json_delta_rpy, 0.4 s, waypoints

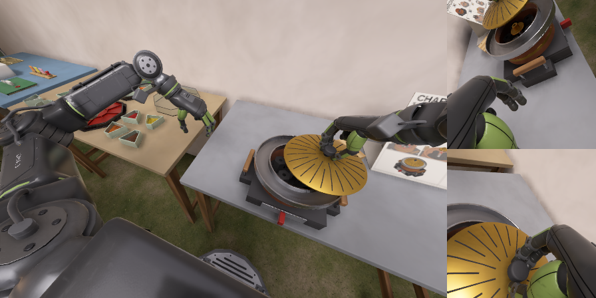R 439 -130 219, 1 3 -100, 85 52 3, 14, tips 15 31 124, 24 63 126, 6 57 125, -10 43 56, -22 42 51. L 418 265 175, 1 0 -100, -26 97 0, 63, tips 15 -8 124, 24 -86 125, 6 -86 125, -10 -40 66, -22 -39 60. Base. Head 23 48. Camera 96 31 515, 61 26 -75, 39 -92 0

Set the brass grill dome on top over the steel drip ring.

{"right": {"position": {"x": 1.4, "y": 48.3, "z": -16.0}, "rotation": {"roll": 0.3, "pitch": 0.1, "yaw": 5.7}, "grip": 0.00, "thumb": {"thumb_x": 2.9, "thumb_y": 20.6, "thumb_z": -6.9}, "index": {"index_x": -3.0, "index_y": -16.6, "index_z": -6.0}, "middle": {"middle_x": 0.0, "middle_y": -2.9, "middle_z": -1.2}, "ring": {"ring_x": -0.1, "ring_y": 0.3, "ring_z": -0.3}, "little": {"little_x": 0.4, "little_y": 0.0, "little_z": 0.0}}, "left": {"thumb": {"thumb_x": 0.1, "thumb_y": 0.2, "thumb_z": 0.2}, "index": {"index_x": 0.0, "index_y": 0.4, "index_z": 0.0}, "middle": {"middle_x": -0.1, "middle_y": 0.7, "middle_z": 0.4}, "ring": {"ring_x": -0.1, "ring_y": -0.9, "ring_z": -0.7}, "little": {"little_x": 0.2, "little_y": 0.0, "little_z": 0.1}}, "base": {"forward": 0.3, "left": -0.4, "turn_left": 0.0}, "head": {"pan": -0.1, "tilt": 0.0}}
